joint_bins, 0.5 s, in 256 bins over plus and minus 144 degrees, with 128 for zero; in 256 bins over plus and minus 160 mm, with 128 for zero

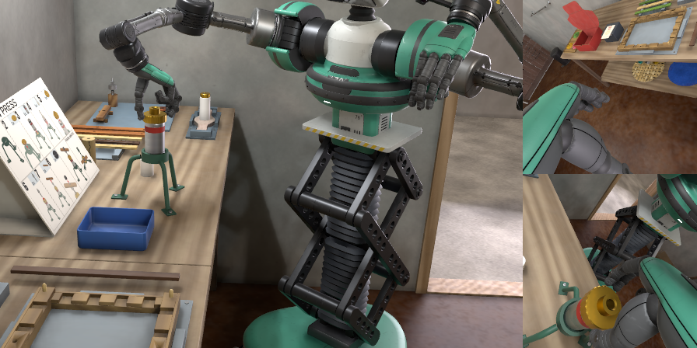R joints 111 38 -112 62 128 -115 -142, 492 -280 1033, 1 0 -100, -97 23 -1, 63, tips 15 8 124, 24 85 125, 6 86 126, -10 40 66, -21 39 60. L joints 41 80 6 113 83 -98 22, 417 398 1198, 0 0 -100, -100 0 0, 96, tips 15 12 123, 21 -106 124, 4 -106 125, -13 -107 122, -28 -104 102. Torso joints 271. Base. Camera 1531 911 1472, -73 -59 -35, -65 76 5

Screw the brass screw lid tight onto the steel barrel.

128 128 128 128 128 128 129 140 128 132 128 128 124 128 128 124 128 128 128 128 128 128 128 128 128 128 128 128 128 128 255 128 128 128 128 128 128 128 128 128 128 128 128 128 128 128 128 128 128 128
